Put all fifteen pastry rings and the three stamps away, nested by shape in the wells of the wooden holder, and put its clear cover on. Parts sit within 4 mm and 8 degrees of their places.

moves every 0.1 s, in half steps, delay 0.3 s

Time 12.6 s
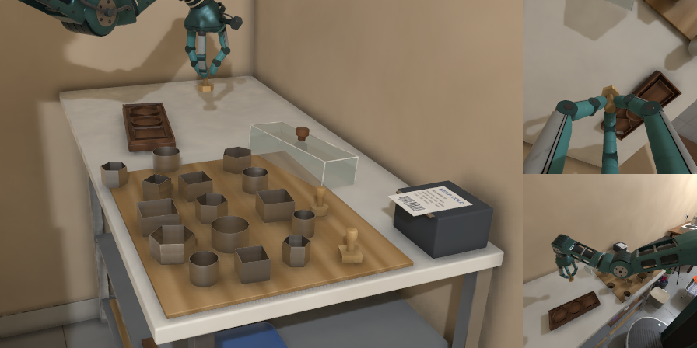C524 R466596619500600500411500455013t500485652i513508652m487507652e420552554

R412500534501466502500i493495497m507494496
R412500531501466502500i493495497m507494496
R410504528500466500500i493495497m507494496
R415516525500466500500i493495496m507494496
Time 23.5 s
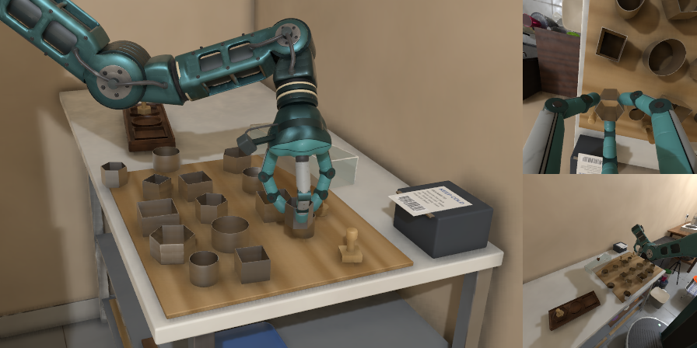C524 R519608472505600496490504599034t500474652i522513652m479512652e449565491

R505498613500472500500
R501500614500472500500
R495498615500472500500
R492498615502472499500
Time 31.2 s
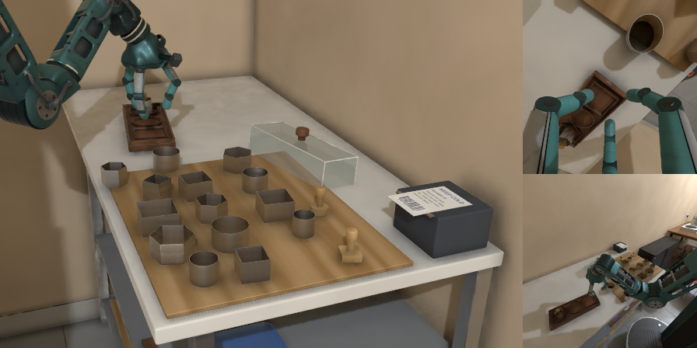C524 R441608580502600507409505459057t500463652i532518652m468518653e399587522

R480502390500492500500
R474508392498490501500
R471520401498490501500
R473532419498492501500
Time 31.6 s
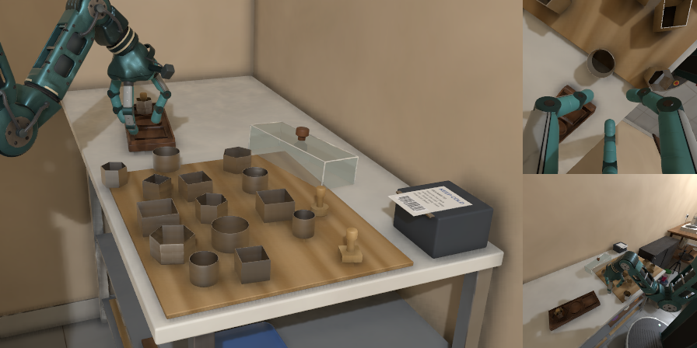C524 R439608556502600508412505453057t500463652i532518652m468518653e394593504

R479538444
R487532470499498498500
R495520489
R501508497
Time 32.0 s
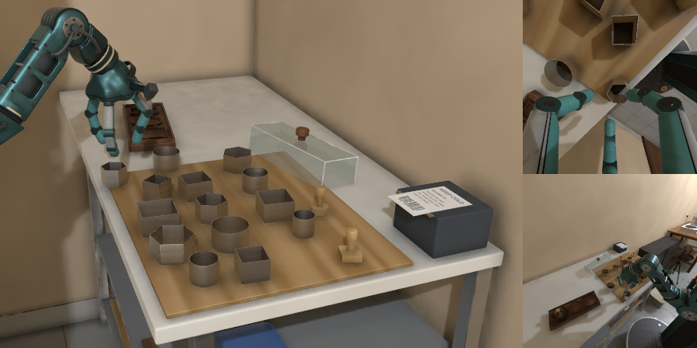C524 R433612537501600507415505447057t500463652i532518652m468518653e382595487

hold
hold
hold
R499522503498498501500t500505500i496498500m505497500
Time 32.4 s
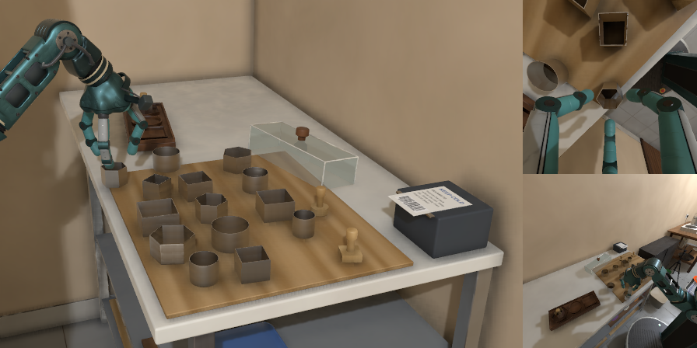C524 R432616535502600507416505447057t500463652i532518652m468518653e376594482

R499544506
R498548504i496498500
R498536501t500505500i496498500m505497500
R498518501i496498500m505497500
Rt500505500i496498500m505497500
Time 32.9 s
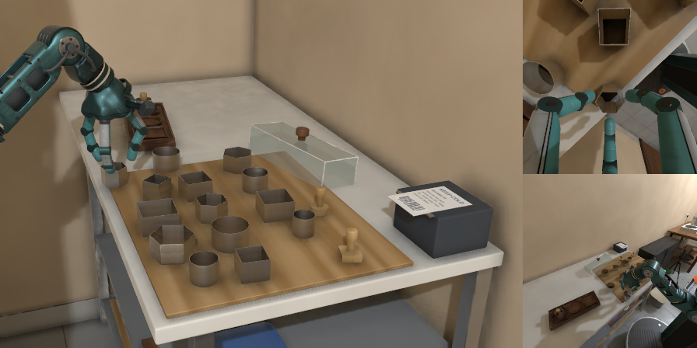C524 R432620535501600506416504446051t500467652i530517652m471517653e375594481

Rt500499500i496498500m501500499
Rt500502499i497499499m504498498
Rt500506498i493496498m508495497
Rt500508498i493496497m510494497
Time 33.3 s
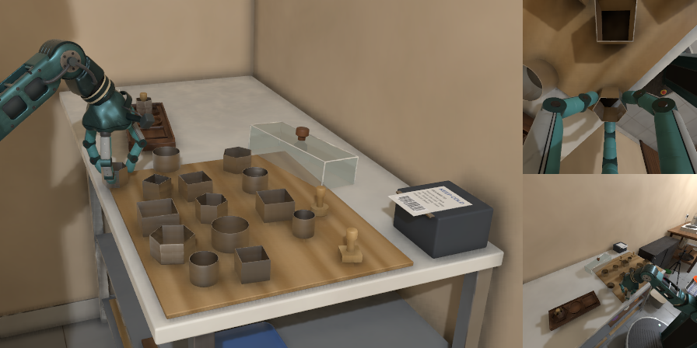C524 R431625535501600506416504446042t500471653i526515653m475514653e373594479

hold
Ri493496497
R502494499
R502482499
R500466500
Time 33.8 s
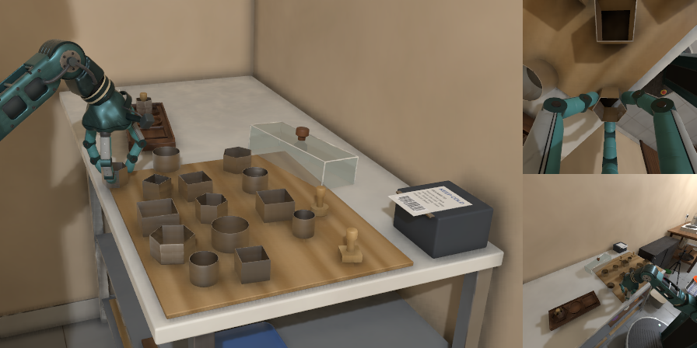C524 R431625535501600506416504446040t500472652i525514652m476514653e373594479

R500452500
R500446500
R501454502498498504500
R501466502496498505500
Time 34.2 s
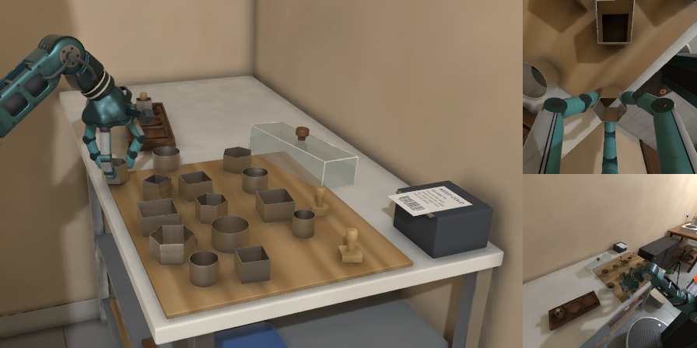C524 R431622535501600506416504446040t500472652i525514652m476514653e374594480

R501482502
hold
hold
hold
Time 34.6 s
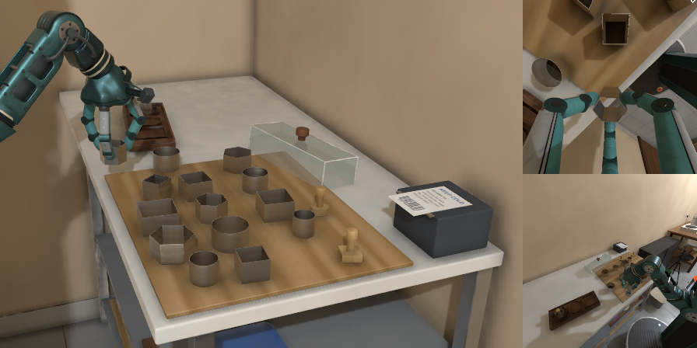C524 R432612535499600505416502445040t500472652i525514652m476514653e380595485

R506482515500502500500
R515466536500504500500
R525464568500508500500
R531474590500510500500
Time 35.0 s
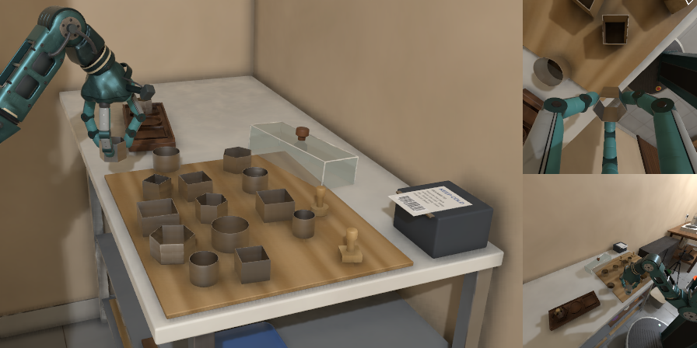C524 R431612535499600505416502445040t500472652i525514652m476514653e380595486

R530484606500510500500
R526492611502510499500
R518498614502510499500
R512500613502510499500
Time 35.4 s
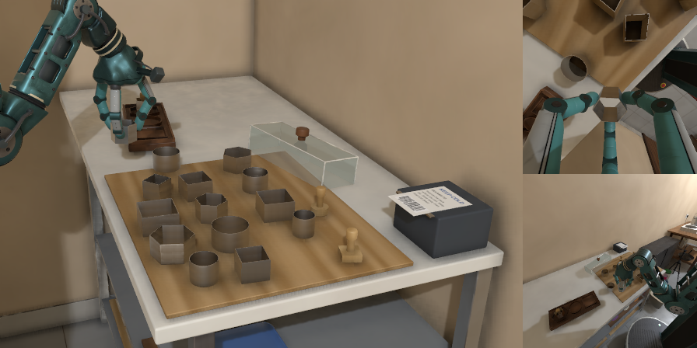C524 R436605548499600505414502450040t500472652i525514652m476514653e391594499

R506500615502510499500
R501500614502510499500
R495498615503510498500
R489498614503510498500
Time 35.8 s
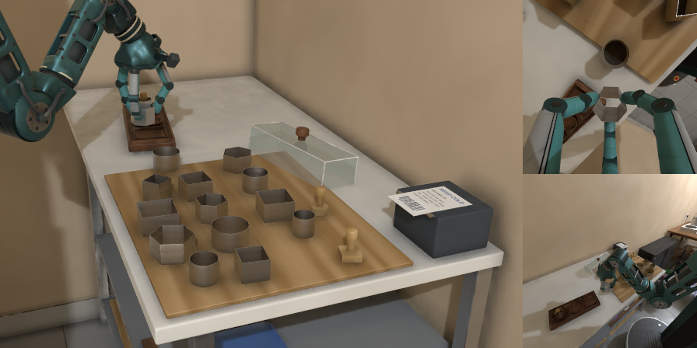C524 R440605571500600505410502456040t500472652i525514652m476514653e399589516

R482500615503510498500
R478500612502508499500
R473500611502508499500
R469500609502510499500
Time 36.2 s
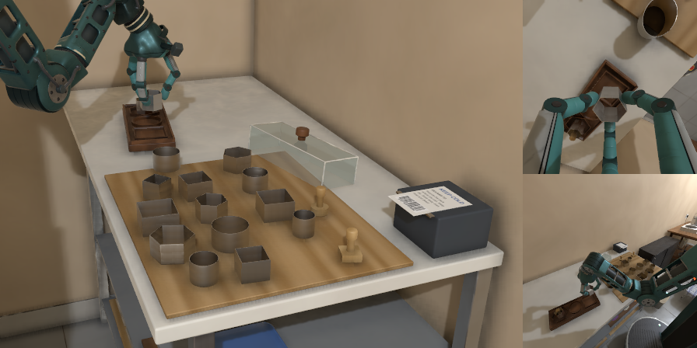C524 R440604595501600505407503463040t500472652i525514652m476514653e401581533

R462500604503510498500
R462500597503508498500
R468506573502506499500
R478510549502504499500
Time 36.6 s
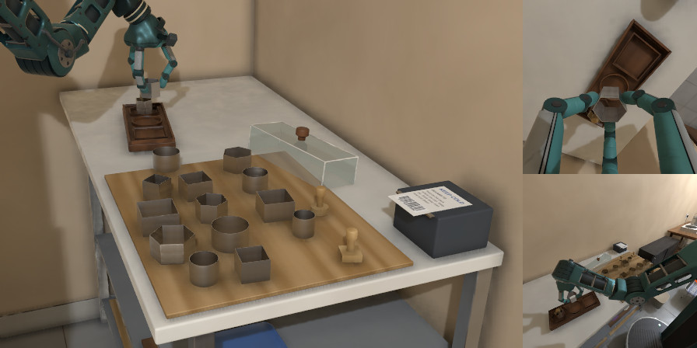C524 R434605618502600505405503469040t500472652i525514652m476514653e400569549

R490510524
R498506508i493495498m508494497
hold
hold
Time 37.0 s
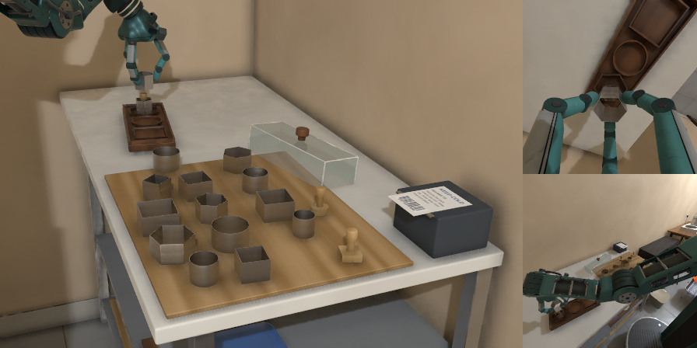C524 R428605634503600505404504473040t500472652i525514652m476514653e397555561

hold
R500516500501502502500
R497532499i493495497m508494497
R497540499i493495497m508494497
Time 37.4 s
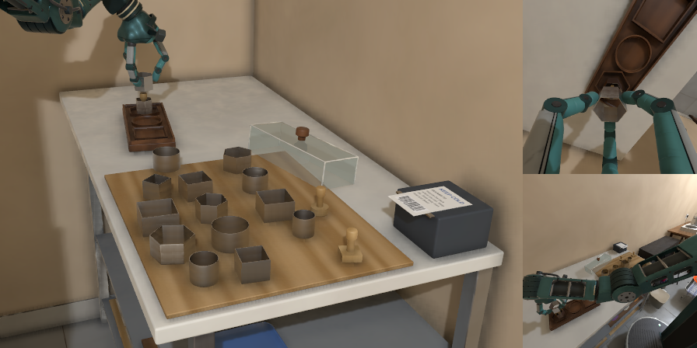C524 R427606635503600506404505473040t500472652i525514652m476514653e397554562

R498540501i493495497m508494497
R500538500i493495497m508494496
R500538500i494495497m508494496
R500536500i494495497m508494496
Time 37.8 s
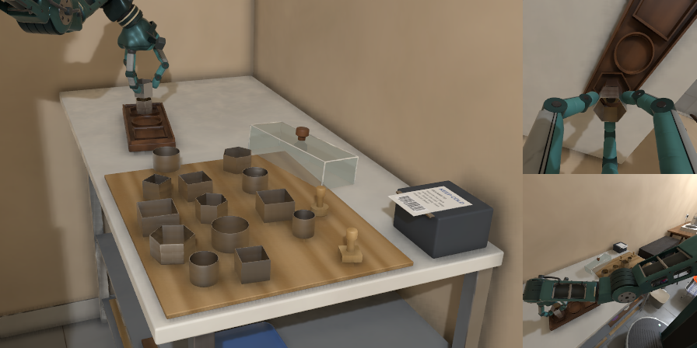C524 R427612635503600506403504474040t500472652i525514652m476514653e397554562

R500532500i493495497m507494497
R500520500i493495497m507494497
R500508500i493495497m507494497
R500502500i494495497m507494497
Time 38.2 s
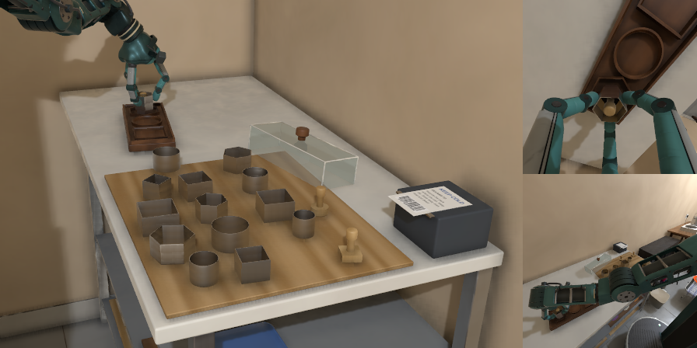C524 R427620635502600506403504474040t500472652i525514652m476514652e397553562

Ri494495497m507494497
Ri494495498m507494497
Ri494495498m507494497
Rt500505498i495496498m506495498
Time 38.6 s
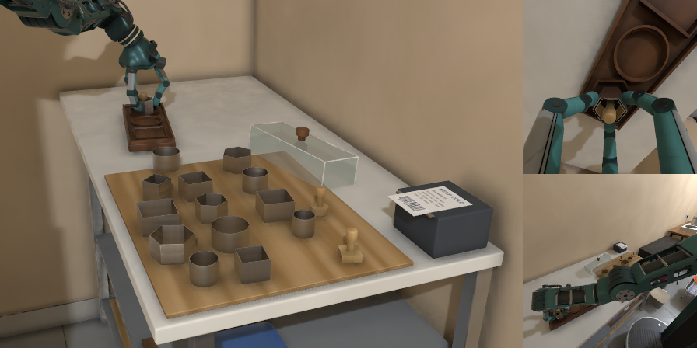C524 R427622635503600507403504474040t500472652i525514652m476514652e397552563

R500504500t500502499i498499499m502498499
Rt500499500i501500500m499500500
Rt500499500i501501500m499501500
R500498500t500498500i502501500m498501500
R500476500t500497500i502501500m498501500
R505450497500502500500t500494500i505503500m494503500
R526434482500506500500t500491500i508505500m492505500
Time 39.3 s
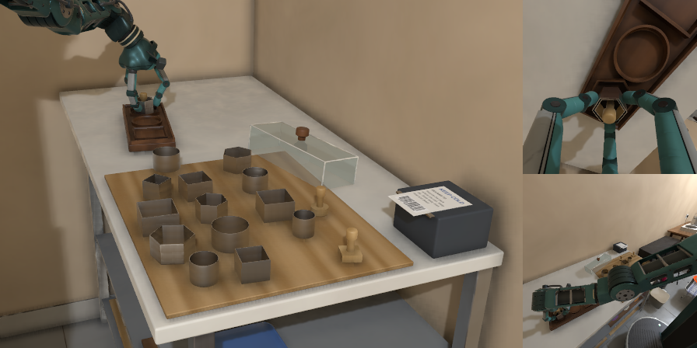C524 R427622635503600507403504474043t500471652i526515652m475514653e397551563

R550434463500510500500i506504501
R573456444500514500500
R587480432500516500500
R590496426498518501500
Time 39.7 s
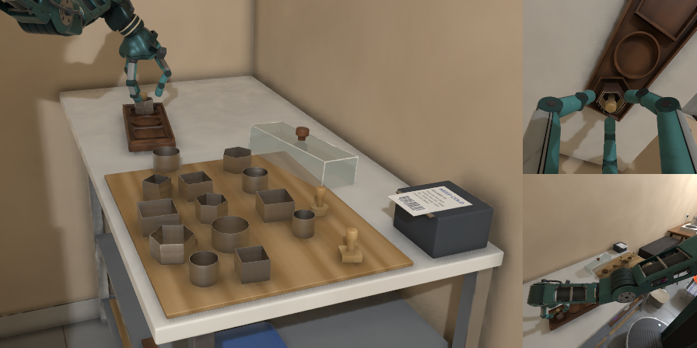C524 R429614634503600507403504476054t500465652i531518652m470517653e398555561

R586500421498518501500
R581500417499518498500
R578500412499518498500
R574500410499518498500
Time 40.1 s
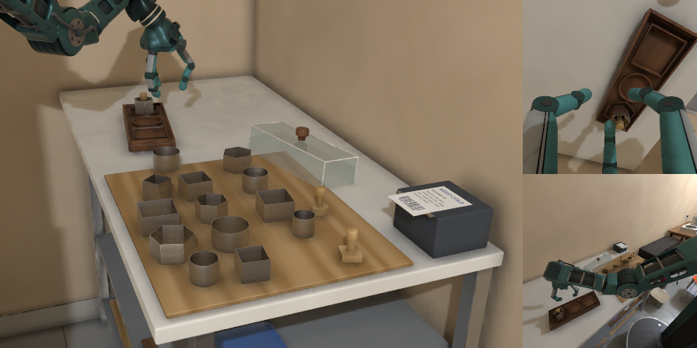C524 R445608621503600507401504487063t500460652i534520653m466520653e405563553

R572502407498518501500
R565502404498518501500
R560500400500518500500
R554500399499518498500
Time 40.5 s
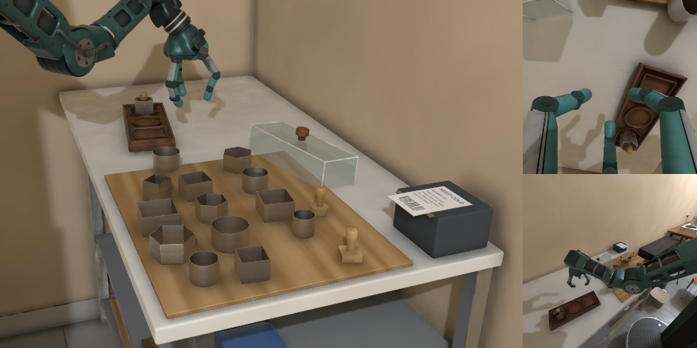C524 R462608603504600506400504500063t500460652i534520653m466520653e412570543

R550500397497518499500
R545500393497518499500
R540500392500518500500
R535500388500518500500
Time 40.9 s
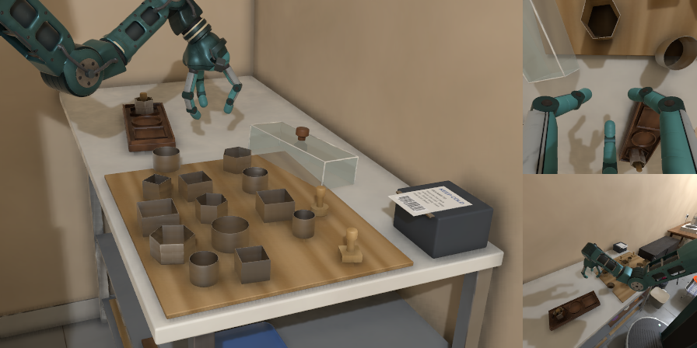C524 R474608582505600506401504513063t500460652i534520653m466520653e417576532

R529500387499518498500
R521500386497520499500
R515500385498520501500
R511500386498520501500
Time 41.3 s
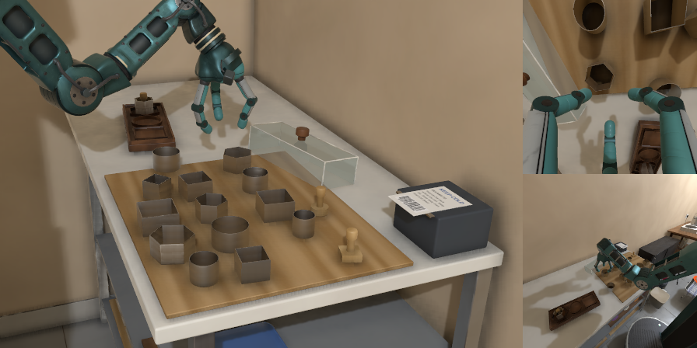C524 R483608560505600505403504525063t500460652i534520653m466520653e419581521

R504502386497518499500
R495502384497520499500
R489502386500520500500
R485512394500518500500
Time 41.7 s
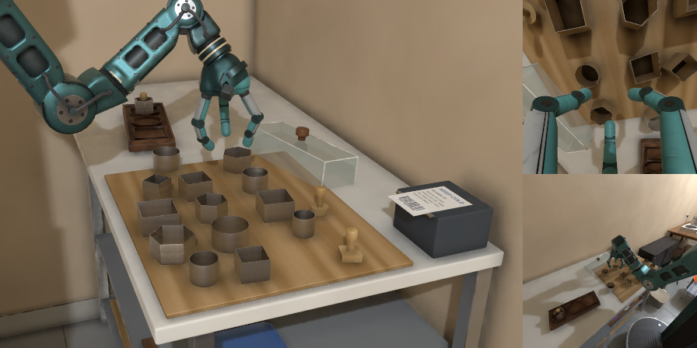C524 R486608536506600504408504539063t500460652i534520653m466520653e418585511

R481526406498518501500
R484536431497514499500
R489536459497508499500
R495526482
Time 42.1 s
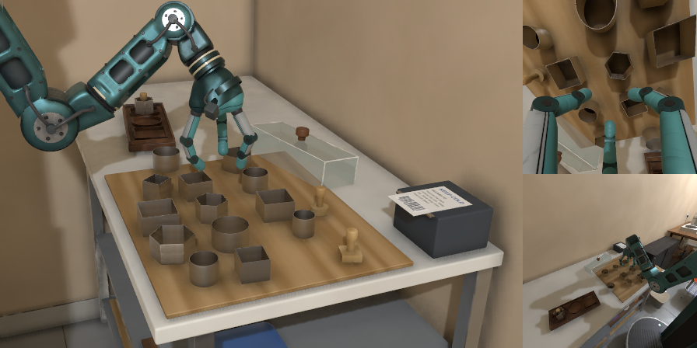C524 R485609512507600503414504551063t500460652i534520653m466520653e414589501

R498512494500502500500
hold
hold
hold
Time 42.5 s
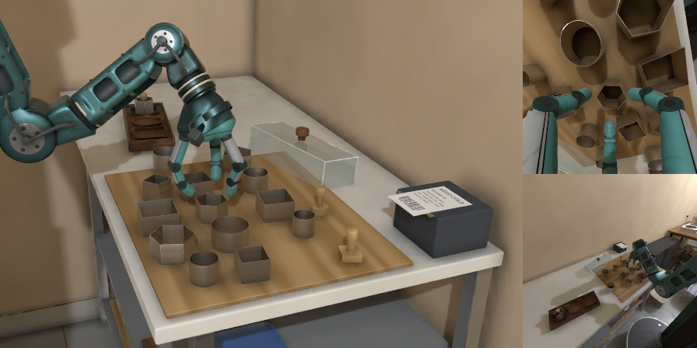C524 R482616502506600502418504557063t500460652i534520653m466520653e408591496

R499524503497502499500t500505500i495497500m505497500
R498544504497504499500
R497546502t500505500
R498532501t500505500i495497500m505497500
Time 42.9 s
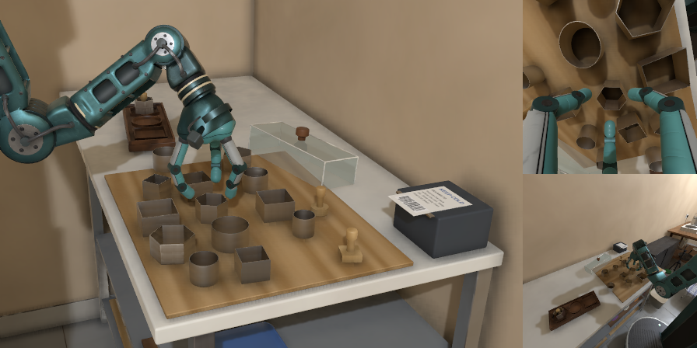C524 R482616502507600502418505557063t500460652i534520653m466520653e408591496

R498518501t500505500i495497500m504497500
Rt500505500i495497500m505497500
Rt500501499i498499499m502499499
Rt500504499i494497498m506497498
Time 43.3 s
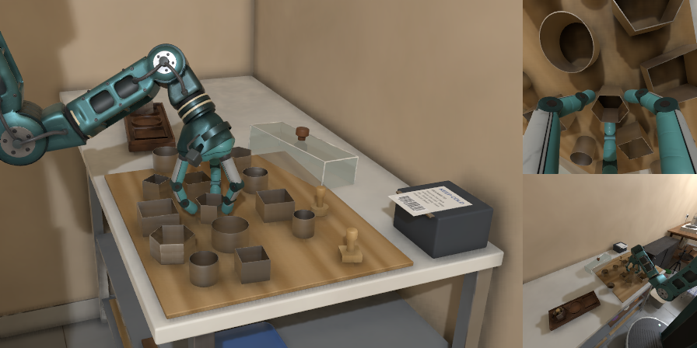C524 R482625502507600501419505558049t500467652i528516653m472516653e404592495

R500502500t500507497i491495496m509495496
Rt500507498m509495497
R500500500
R500498500
R500494500
R500482500
R500466500
R500452500
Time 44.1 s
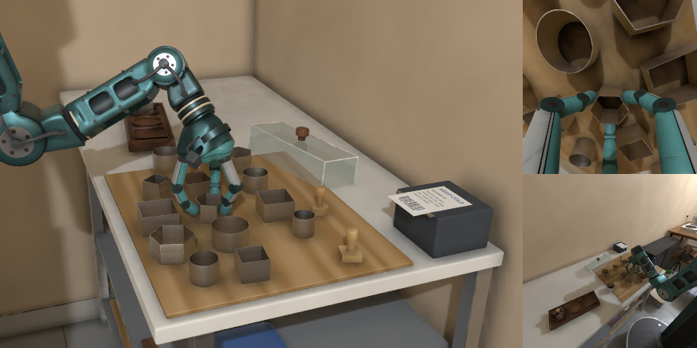C524 R482625502507600501419505558046t500469652i527515652m473516652e404592495

R500446500
R501452502
R501466502
R500482500
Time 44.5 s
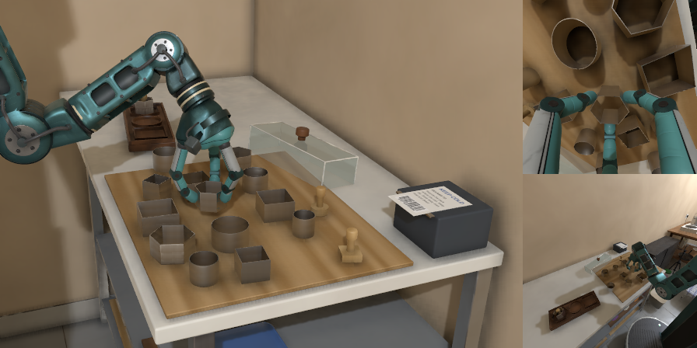C524 R481618502507600501419505558046t500469652i527515652m473516652e406592496

hold
hold
hold
R506482515500496500500
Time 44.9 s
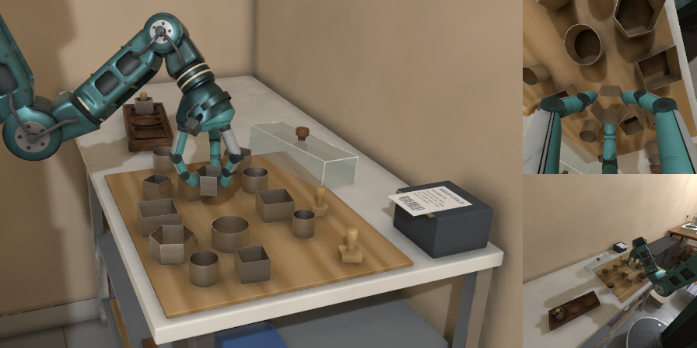C524 R482611502507600501419505558046t500469652i527515652m473516652e410591497

R512466538500492500500
R517464571500486500500
R520474596500482500500
R516486611501480502500
R510494617501478502500
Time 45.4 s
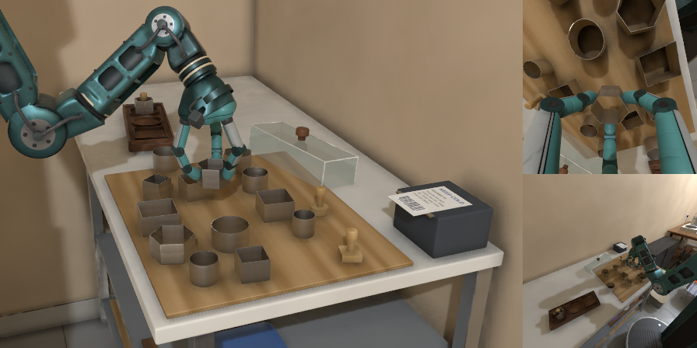C524 R483608506507600501417505556046t500469652i527515652m473516652e413590499

R503498617502478499500
R498498616502480499500
R489500614502480499500
R483500616502480499500
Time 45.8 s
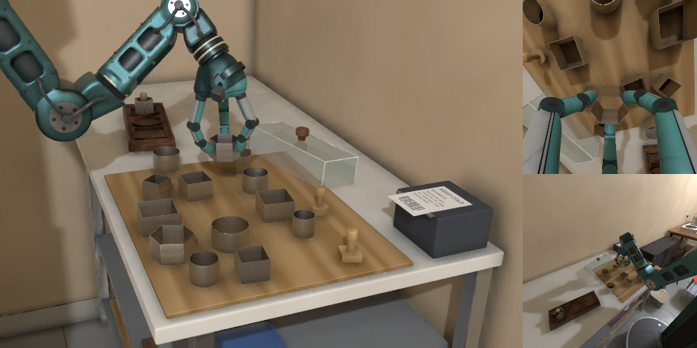C524 R486605527506600502410505544046t500469652i527515652m473516652e419585508

R478500615501480502500
R472498614501480502500
R465498612502480499500
R459500609502480499500
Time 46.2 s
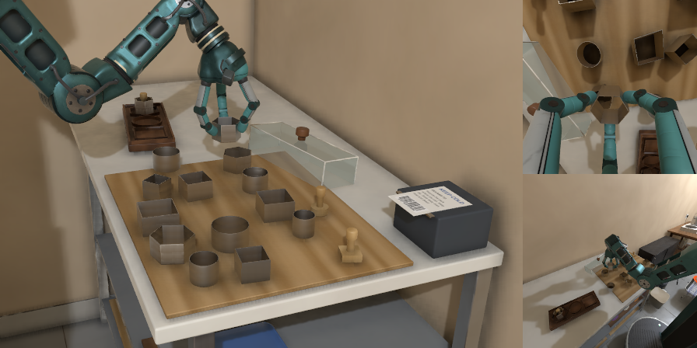C524 R484605551506600503405505531046t500469652i527515652m473516652e420581519

R454500605502482499500
R448498604503482501500
R444498602503482501500
R440498600501480502500
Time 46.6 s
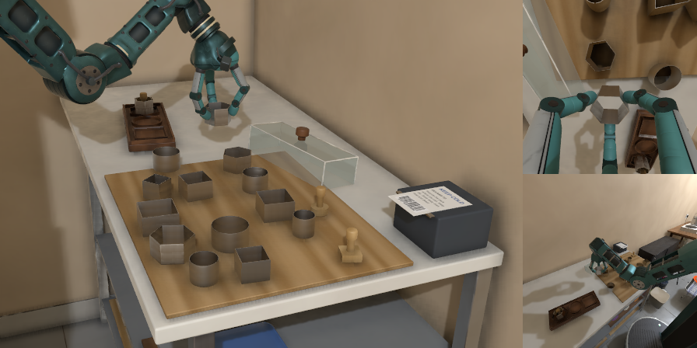C524 R478605575505600503401505516046t500469652i527515652m473516652e418576530

R435500596500480500500
R430500592502482499500
R425500588502482499500
R421498586503482501500
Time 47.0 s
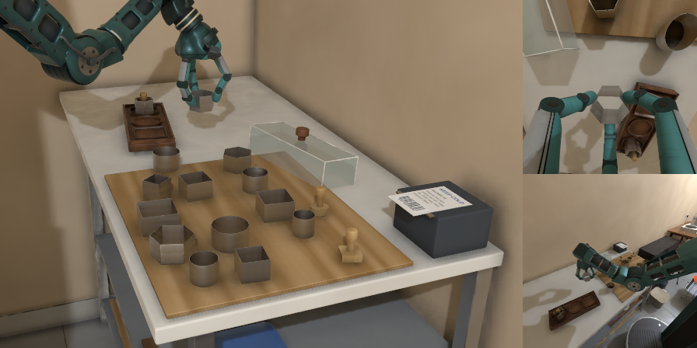C524 R466605596504600504400504503046t500469652i527515652m473516652e414571541

R419498583501482502500
R415498578501482502500
R414500572500482500500
R418502564500484500500
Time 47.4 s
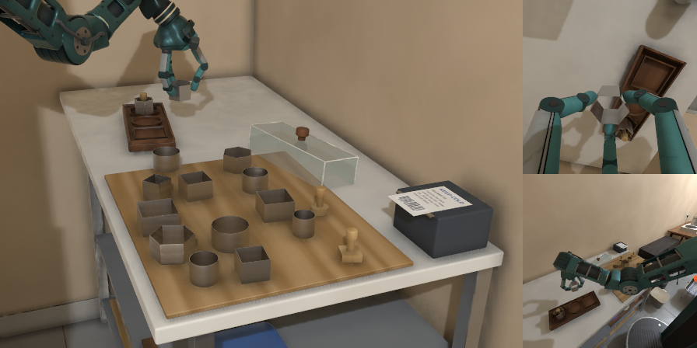C524 R451605615504600505401505490046t500469652i527515652m473516652e408564551

R436504549503488501500
R458508531503492501500
R480508514
R493504505
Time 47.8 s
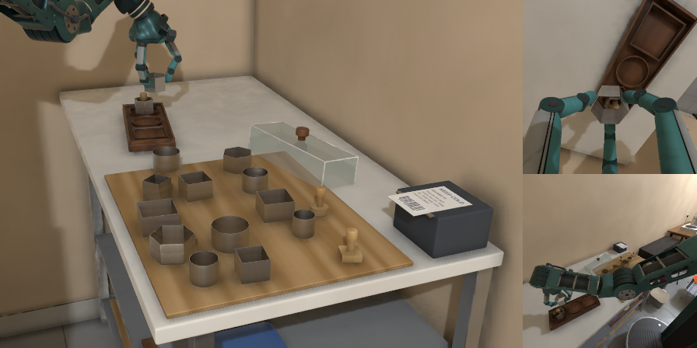C524 R433605631503600505403504478046t500469652i527515652m473516652e400556560

hold
hold
hold
R497516499
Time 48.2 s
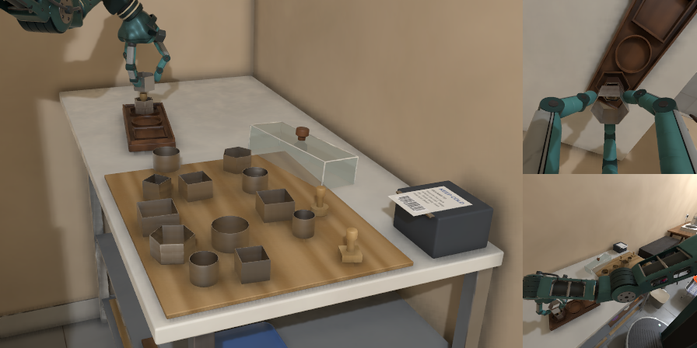C524 R428606635503600506404505474046t500469652i527515652m473516652e397554562

R494532499
R496540498
R500538500
R500538500
R500538500
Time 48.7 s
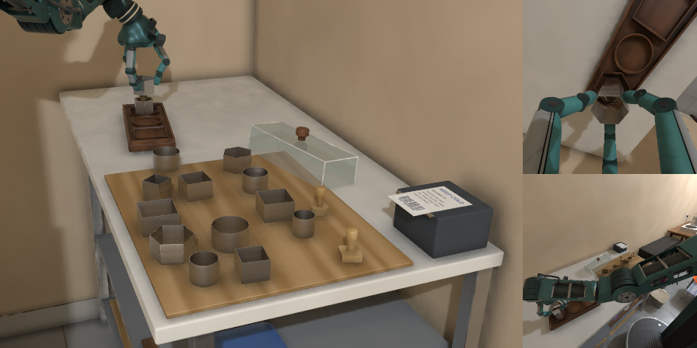C524 R427610635503600506403505474046t500469652i527515652m473516652e397554562

R500536500
R500530500
R500518500
R500510500
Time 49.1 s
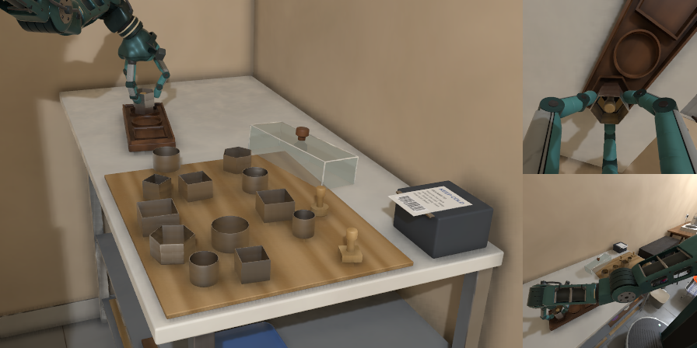C524 R427618635503600506403504474046t500469652i527515652m473516652e397553562

hold
hold
R500504500t500505499i494496499m506496498
Rt500502500i498499500m502499500
